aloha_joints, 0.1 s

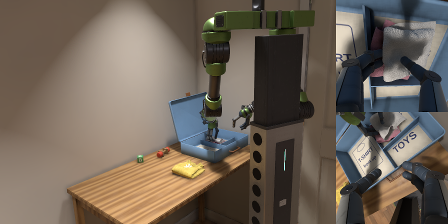R joints 10 -34 127 59 -71 76, 360 -143 188, 47 18 -86, -18 -94 -29, 42, tips 0 -30 146, 12 29 147, -12 29 147. L joints -26 22 57 40 -48 116, 571 -84 55, 7 -9 -99, 35 -93 10, 34, tips 0 26 146, 12 -25 147, -12 -25 146. Torso joints 769. Base. Camera -1178 1095 782, 88 -41 -24, -43 -90 -5
[-0.454, 0.375, 0.990, 0.698, -0.836, 2.032, 0.27, 0.000, 0.026, 0.146, 0.012, -0.025, 0.147, -0.012, -0.025, 0.146, 0.167, -0.600, 2.224, 1.022, -1.247, 1.331, 0.33, 0.000, -0.030, 0.146, 0.012, 0.029, 0.147, -0.012, 0.029, 0.147, 0.769, 0.000, 0.000, 0.000]

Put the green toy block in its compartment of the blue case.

[-0.468, 0.393, 0.982, 0.632, -0.857, 2.088, 0.31, 0.000, 0.029, 0.146, 0.012, -0.028, 0.147, -0.012, -0.028, 0.147, 0.167, -0.600, 2.224, 1.022, -1.247, 1.331, 0.33, 0.000, -0.030, 0.146, 0.012, 0.029, 0.147, -0.012, 0.029, 0.147, 0.769, 0.000, 0.000, 0.000]
